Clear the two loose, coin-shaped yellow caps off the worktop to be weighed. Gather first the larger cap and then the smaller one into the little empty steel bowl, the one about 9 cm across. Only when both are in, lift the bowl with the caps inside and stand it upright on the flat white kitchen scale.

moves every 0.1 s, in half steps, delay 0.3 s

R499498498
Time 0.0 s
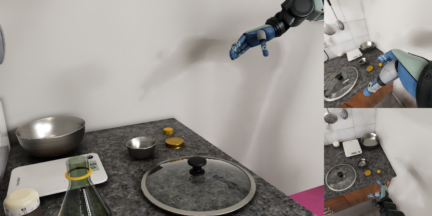C516 R564525474463567436413500550081t513490603i518589604m503590605r489590602l476588586e709492494

hold
Ri501500500r500491501l500498501
Rm501500500r500464495l502480506
Ri502500500m502500500r502447472l505455497
Rr502458456l506449473
Rr502482464l503470461
Rl502491469
Rl500500489
Rr500501496l500500496
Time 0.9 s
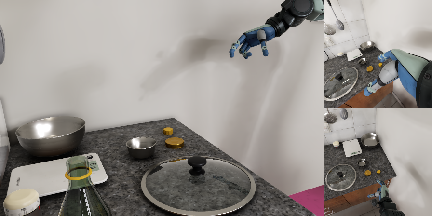C516 R564524474463567436413500550081t513490603i520589604m505590605r491536575l481541581e709492494

R499500496l500500498
R488496489499500502500r500500498
R473492477496502507500e480492489
R457490465495502512500e467486478
R441490454492504515500e454482471
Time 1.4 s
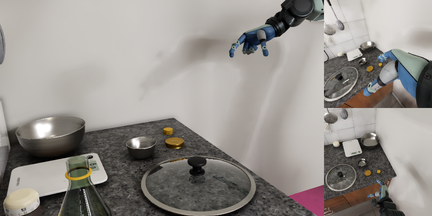C516 R564525474463567436413500550081t513489603i520589604m505590605r491534556l482532551e709491494

R427492448490510517500e441480469
R416498445489514520500e429480464
R406508448489520520500e418480461
R403522459488526518500e409484459
R406536469489532513500e403488459
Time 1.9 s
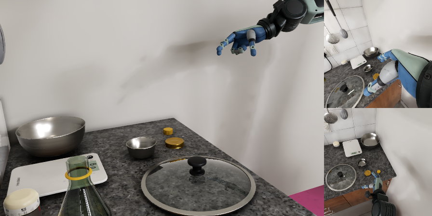C516 R550522465453558434416493554081t513489603i520589604m505590605r492533556l482532550e698488488

R413554479491538507500e401494458
R414582491496548499500
R430602501498548492500
R455602509499546488500
R472608512501544481500
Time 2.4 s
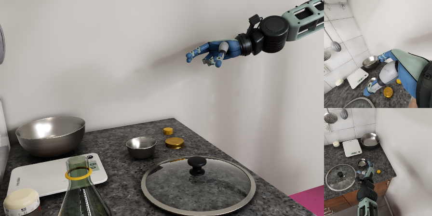C516 R524529455430545444434488574081t513489603i520589604m505590605r492533556l482532550e673484477

R487606514504540476500
R499600511505536476500e429516483
R509586510504530478500
R512564507503522482500
R509540502502514487500
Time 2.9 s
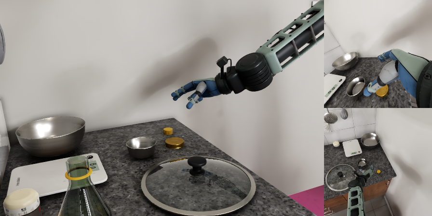C516 R512558459420556477469494595081t513489603i520589604m505590605r492533556l482532550e647486468

R504518501
R504504501501502498500
hold
hold
R499496498
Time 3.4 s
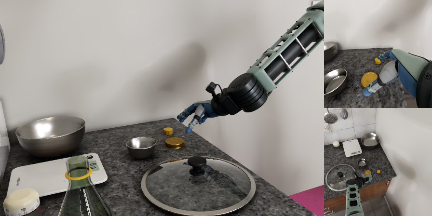C516 R514574462427568493486495599081t513489603i520589604m505590605r492533556l482532550e636489466

R499500498
R498510499
R494522500t500501500i500499500m500499500
R487534499498500501500
R481540499t500505501i500495501m500495500
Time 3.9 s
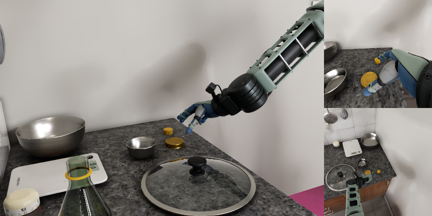C516 R514575462427568494486495599081t513489603i520589604m505590605r492533556l482532550e636489465

R479536498m500495500
R479530498t500506501i500495501m500495500
R484522496i500498500m500499500
R491512498t500508501i500496500m500498500r500500499l500501499
R498504499t500502500i500499500l500501500
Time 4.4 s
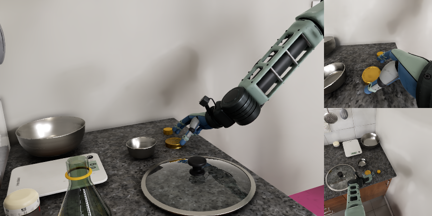C516 R509584461427568493486496599078t513494604i520584605m505585605r492533556l482532550e628492464

R500500500t500506500i500498500m500496500l500500499
Rt500501500i500497500l501500500
Rt500509500i500489500m500489500
Rt500510500i500489500m500488500r500500501
Rt500509500i500490500m500488500
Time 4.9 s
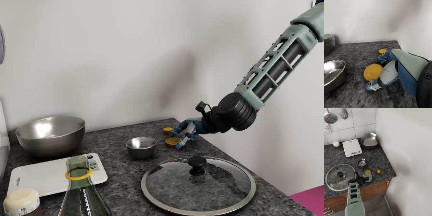C516 R507587461427568493486495599066t513502605i520580605m505581605r492533555l482533549e624494463

Rt500501500i500501500m500501500
Rt500506500i499500500m500501500r500501498l500500499
Rt500511499i499498500m500498499r500500497l500500498
Ri499496500
Rt501511499i499492500m500493499r500500498l501500498
Rm500492499r500500498l501500498
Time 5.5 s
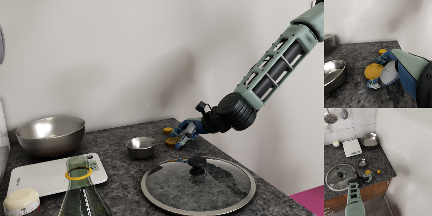C516 R507587461427568493486495599055t513507605i520573605m506575605r492534555l482533549e624494463

Rt501511499i499492499r500500498
Rr500500498l500500498
R499490498
R499478496t500512499i500496500m500492499r500500498l500500498
R496458495
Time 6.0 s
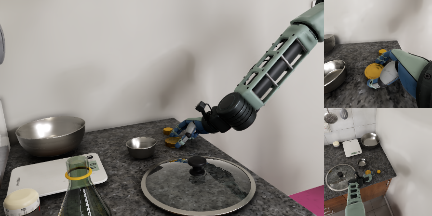C516 R507587461427568493486495599052t513508604i520570605m505574605r492533551l483533546e624494463

R491444492
R476438480i499497500r500501499l500501499
R457440465501498498500
R443460454
R438480451501500498500
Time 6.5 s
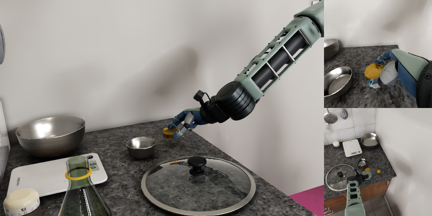C516 R505577460427568493486495599050t513508604i520569605m505574605r492533549l482533544e627493464

R446494457t499512499r500501499l500501499
R460496468499498498500
R475496478
R485496485
R493498491r499501499
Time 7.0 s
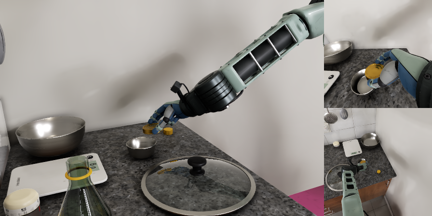C516 R490570449429570493485495599050t513508604i520569605m505574605r492535548l482535543e618497461

R496498495
R499498498
hold
hold
hold
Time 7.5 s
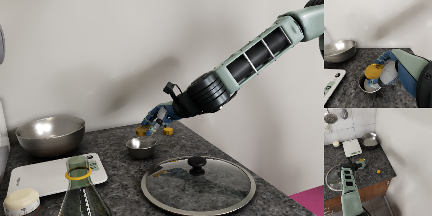C516 R486570446429570492485495599050t513508604i520569605m505574605r491536547l482535542e614500460

hold
R504496499
hold
R504496499
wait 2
R500500500501500496500
R498502499502502493500
R495506497503502489500
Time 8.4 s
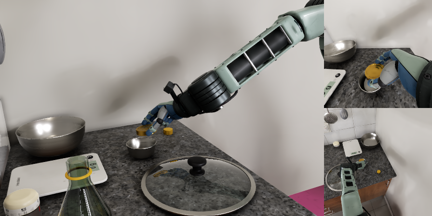C516 R487570446429570492485495599050t512508604i520569605m505574605r491536547l482535542e614500460

R491508498503500482500
R489510499502500479500
R489510497504502478500
R489512497504502478500
R489514497504502476500
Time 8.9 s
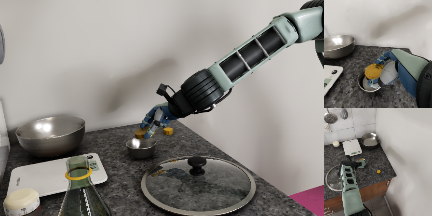C516 R485572446438578494485495599050t512508604i520569605m505574605r491536547l482535542e611502460

R491512496504502478500
R491508498503500482500
R493506498502500487500
R498504499502500491500t501509500i499498500m500494500
R499500498501500496500t500503500i500499500m500498500
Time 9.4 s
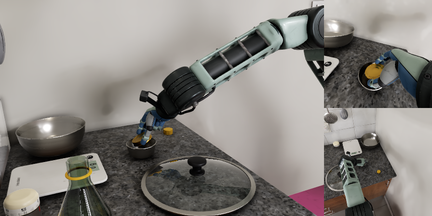C516 R482576445456590498485495599050t512508604i520569605m505574605r491536547l482535542e602508460

Rt500499500i500501500m500501500
Rt500498500i500502500m500502500
Rt500497500i500504500m500503500
Rt500496500i500505500m500504500
Rt500495500i500507500m500504500r500500503l500499503
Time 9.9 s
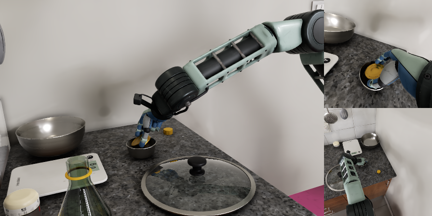C516 R481577445461592499485495599053t513507604i520569605m505576605r491536547l482535542e598510459

Rt500496500r500499503
Rm501500500r500498506l500498505
Rm500498500r500500503l500499502
Rr500500503l500500501
Rl501500501
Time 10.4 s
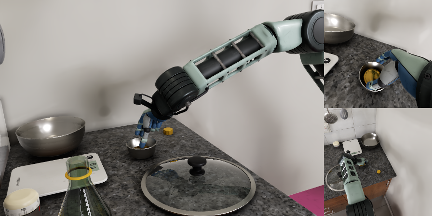C516 R481577445461592499485495599064t513502605i520577605m505580605r491535550l482534545e599510459

Rr500500502
hold
Rr500500501l500500501
Rl500500501
R504488501r500499501l500500501
R507478502t500501500i500499500l500500502
R516468514501502504500t500501500m500499500
R529466529501506510500t500500499m501500500e539470505
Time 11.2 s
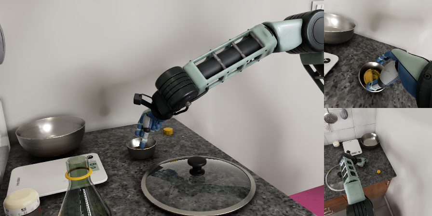C516 R481577445461592499485495599064t513501605i520578605m505578605r491534555l482533549e599510459

R541478551501510516500t500505500i500497500m500497500l501500499e553460510
R550492567500512521500t500502500m500497500l501500500
R557502577500514523500t500504501m500498500
R559504581501514525500t500509500i500495500m500496499r500500498l500500498
R559504583501514525500t500501500i500499500m500499500r500501500l500499500
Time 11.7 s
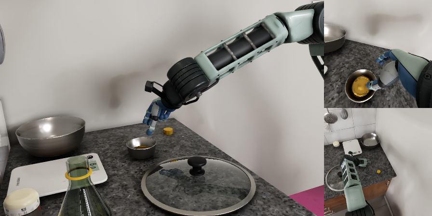C516 R488571454453588502491493599059t513504604i520575605m505577605r491534555l482533550e607504461

R558506579501514525500t500505500i500497500m500497500r500500499l500500499
R552508573500514523500t500498500i500499500r500500501l500500501
R543512563501512518500t500499500m500499500
R526520547502508514500m500499500
R511526530501506510500
